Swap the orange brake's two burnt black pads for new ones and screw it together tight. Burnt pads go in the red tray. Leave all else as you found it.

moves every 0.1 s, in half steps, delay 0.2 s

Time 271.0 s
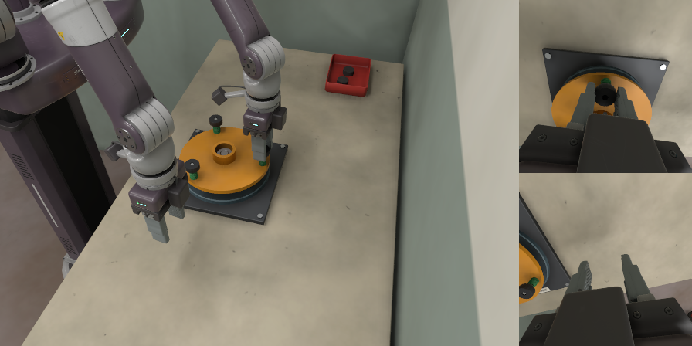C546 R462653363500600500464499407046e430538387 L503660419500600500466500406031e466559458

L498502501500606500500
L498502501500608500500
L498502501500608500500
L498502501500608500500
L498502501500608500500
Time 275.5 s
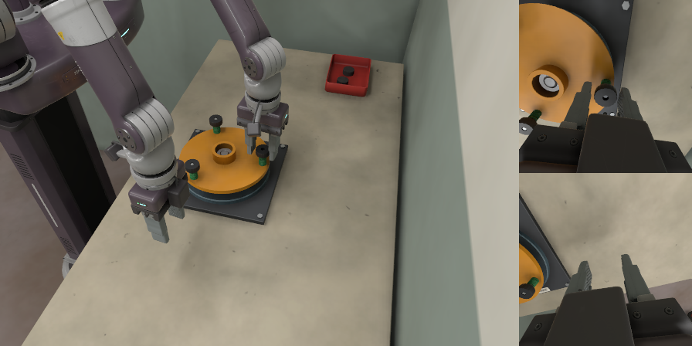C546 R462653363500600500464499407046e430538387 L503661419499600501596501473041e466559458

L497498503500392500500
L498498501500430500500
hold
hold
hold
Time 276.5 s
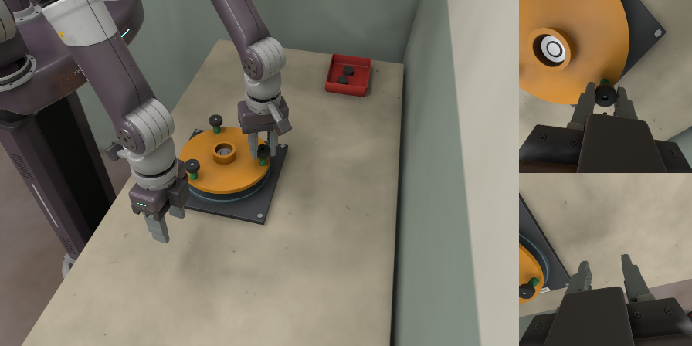C546 R463653363500600500464499407046e430538387 L503661419500600500599500513030e466559458

L497498503500616500500
L497498503500614500500
L497498503500614500500
L497498503500616500500
L497498503500616500500
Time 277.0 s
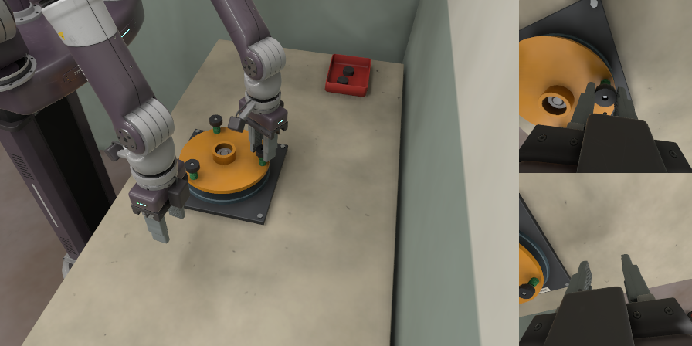C546 R463653363500600500464499407046e430538387 L503661419500600500562500421030e466559458

L497498503500616500500
L497498503500616500500
L497498503500614500500
L497498503500616500500
L497498503500614500500
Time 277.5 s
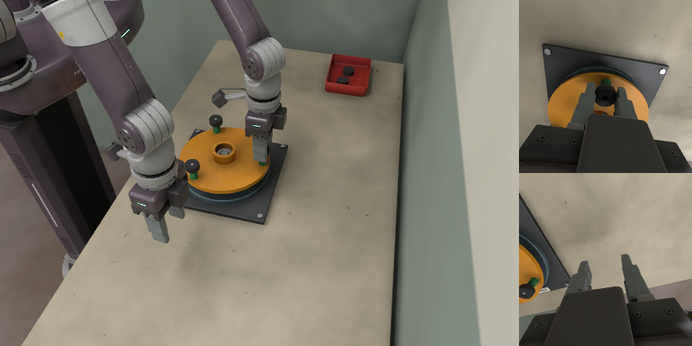C546 R463653363500600500464499407046e430538387 L503661419500600500463500407030e466559458

L497498503500616500500
L497498503500616500500
L497498503500616500500
L497498503500614500500
L497498503500616500500
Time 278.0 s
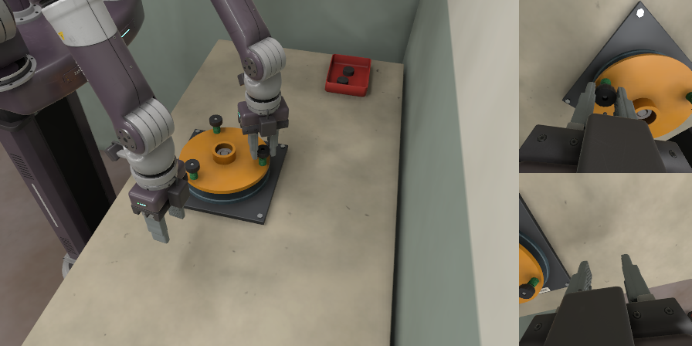C546 R463653363500600500464499407046e430538387 L503661419500600500401500485030e466559458

L497498503500616500500
L497498503500616500500
L497498503500616500500
L497496503500616500500
L497496503500614500500
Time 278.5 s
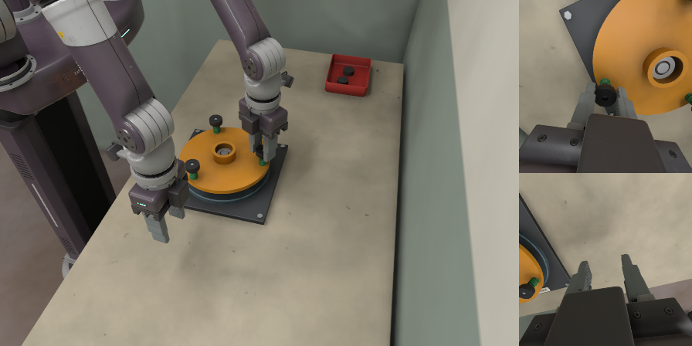C546 R463653363500600500464499407046e430538387 L503661419500600500430500571030e466559458

L497496503500614500500
L497496503500616500500
L497496503500610500500
L497496503500568500500
L497496503500526500500
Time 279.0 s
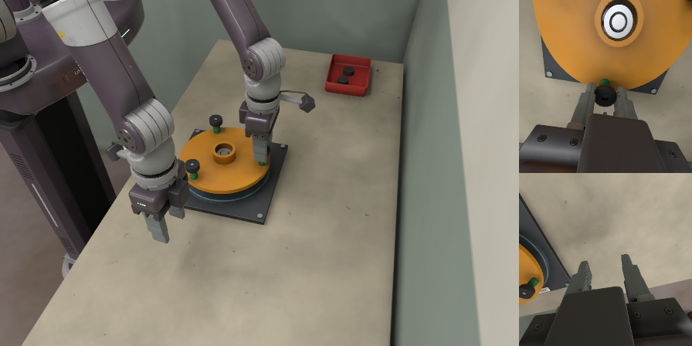C546 R463653363500600500464499407046e430538387 L503661419500600500526500597030e466559458

hold
hold
L497496503500454500511
L497496503500408500500
L497496503500384500500
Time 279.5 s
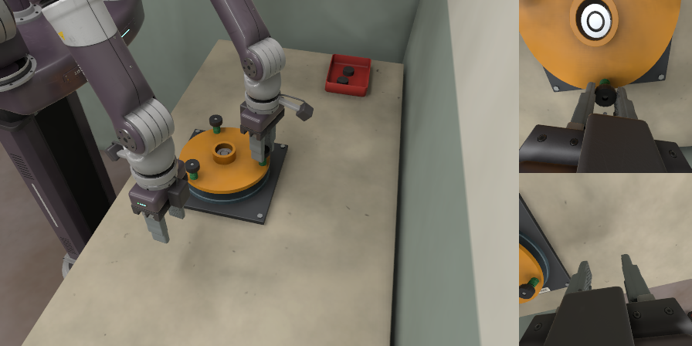C546 R463653363500600500464499407046e430538387 L503661419500600500552500586030e466559458

L499498502500384500500
L499498502500384500500
L499498502500384500500
L499498502500384500500
L499498502500384500500
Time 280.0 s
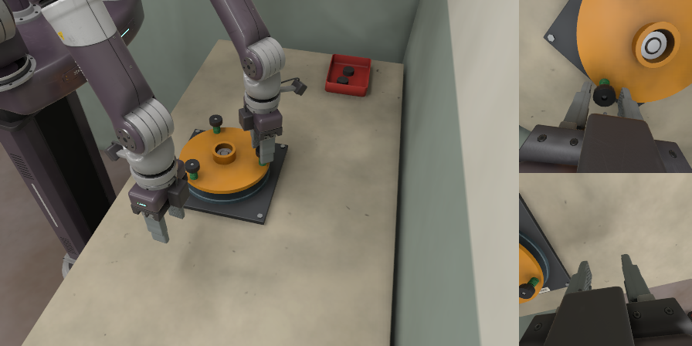C546 R462653363500600500464499407046e430538387 L503661420500600500454500589041e466559458

L498498501500384500500
L498498501500386500500
L499498504500386500500
L499498504500386500500
L499498502500384500500
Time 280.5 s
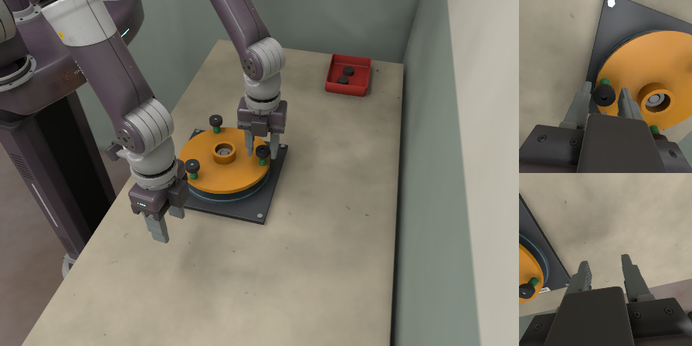C546 R462653363500600500464499407046e430538387 L503661419500600500400500505041e466559458

L499498502500384500500
L499498502500386500500
L497498503500384500500
L497498503500384500500
L499498502499384498500
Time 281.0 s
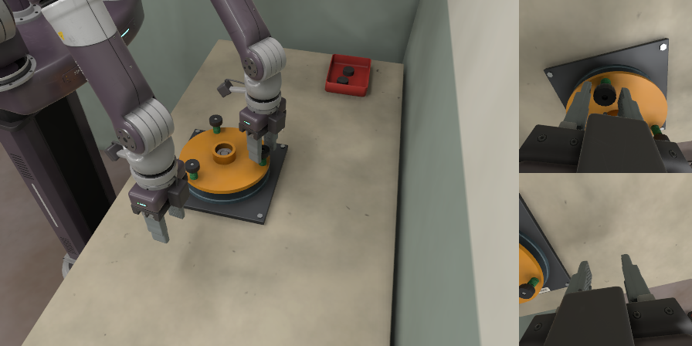C546 R462653363500600500464499407046e430538387 L503661419499600500445500417041e466560458

L499498502501384498500
L497498503500384500500
L497498503498384499500
L499498502498386499500
L499498502500386500500
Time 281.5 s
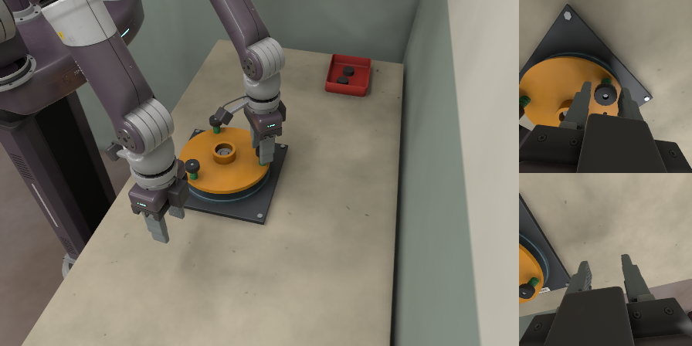C546 R462653363500600500464500407046e430538387 L503661419500600500545500411041e466559458

L499498502500386500500
L499498502500386500500
L499498504500384500500
L499498504500384500500
L498498501498392499500
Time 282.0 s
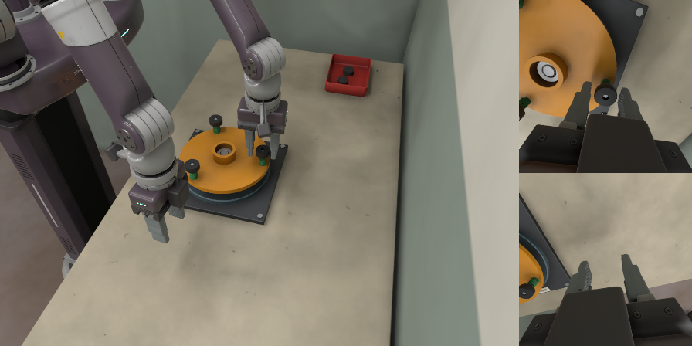C546 R462653363500600500464499407046e430538387 L503661419500600500599500483041e466559458

L498498501498432499500
L499498504500474500500
L499498504
hold
L499498502501508498460
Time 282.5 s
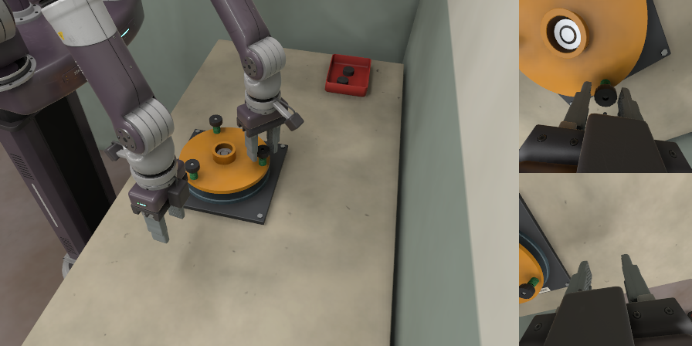C546 R462653363500600500464499407046e430538387 L503661420499600500585500553041e466559458

L499498502500546500500
L498498501500588500500
L498498501500610500500
L498498501500616500500
L498498501498616499500
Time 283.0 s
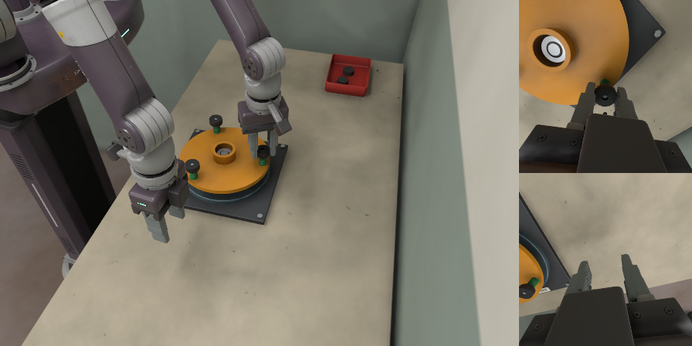C546 R463653363500600500464499407046e430538387 L503661420500600500599500514031e466559458

L498498501500614500500
L498498501500614500500
L498498501500614500500
L496498501500616500500
L495498503500616500500
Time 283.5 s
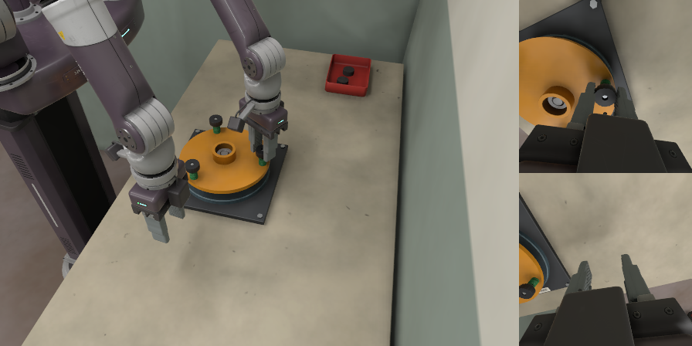C546 R463653364500600500464499407046e430538387 L503661419500600500562500421031e466559458

L495498503500614500500
L495498503500614500500
L495498503500616500500
L495498503500616500500
L497498503500616500500
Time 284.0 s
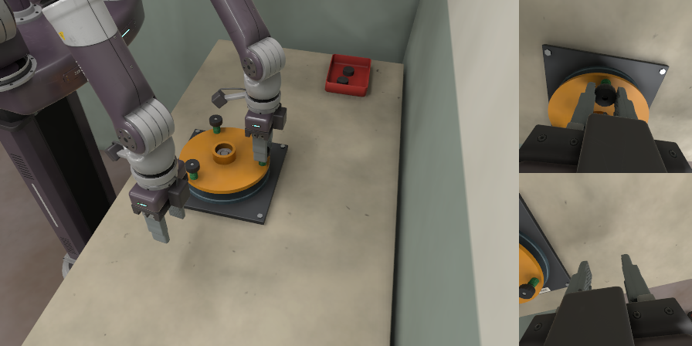C546 R463653363500600500464499407046e430538387 L503661419500600500463500407031e466559458

L497498503500614500500
L497498503500616500500
L497498503500614500500
L497498503500614500500
L497498503500616500500
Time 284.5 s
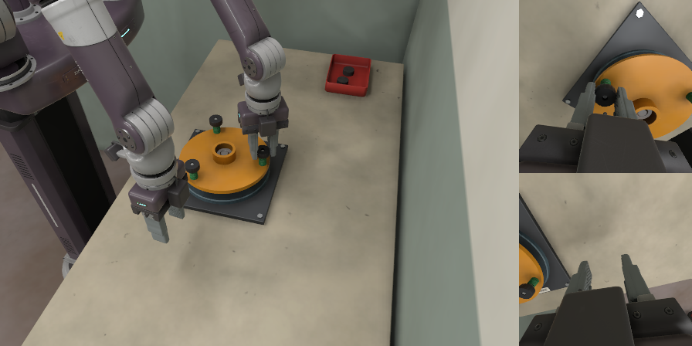C546 R462653363500600500464499407046e430538387 L503661419500600500401500486031e466559458

L497498503500616500500
L497498503500614500500
L497496503500616500500
L497496503500616500500
L497496503500616500500
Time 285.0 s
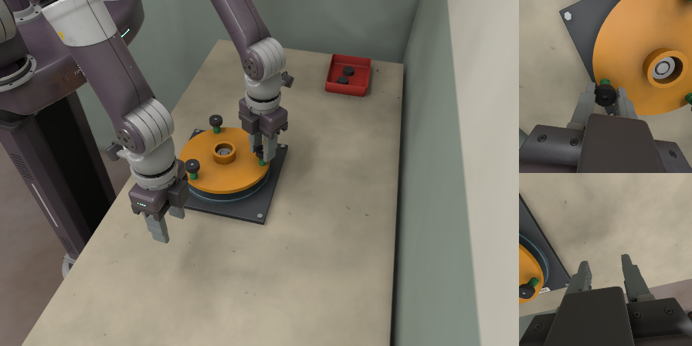C546 R462653363500600500464499407046e430538387 L503661419500600500430500571031e466559458

L497496503501616498500
L497496503500616500500
L497496503500608500500
L498496501500570500500
hold
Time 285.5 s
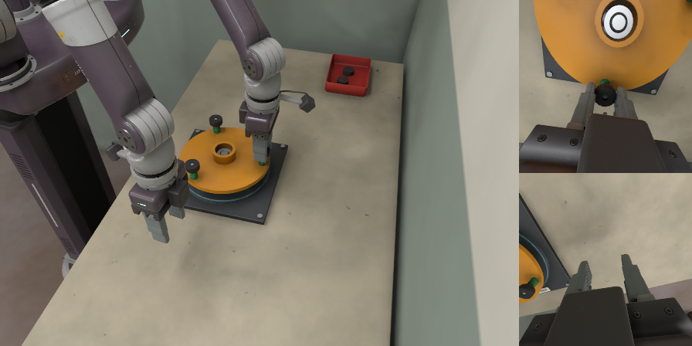C546 R463653363500600500464499407046e430538387 L503661419500600500536500593031e466559458

L498496501500504500500
hold
L498496501500492500510
L498496501500454500500
L498496501500412500500
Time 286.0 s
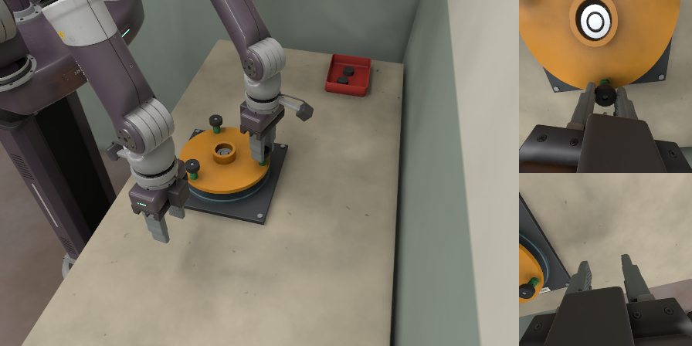C546 R463653363500600500464499407046e430538387 L503661419500600500554500584031e466559458

L499498504500388500500
L499498504500384500500
L499498502500384500500
L499498502500386500500
L499498502500384500500
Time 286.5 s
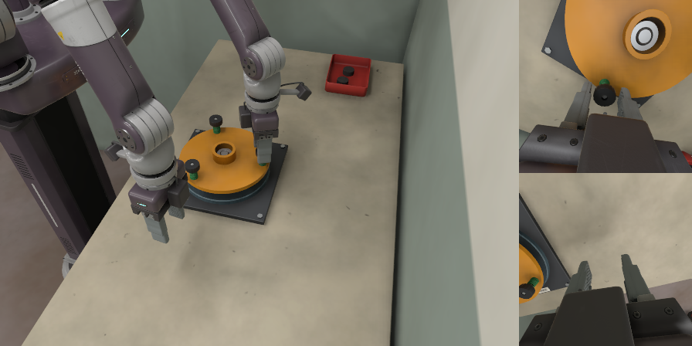C546 R462653363500600500464499407046e430538387 L503661419500600500474500596041e466559458

L499498504500384500500
L499498504500386500500
L499498504500386500500
L498498501500384500500
L498498501500384500500
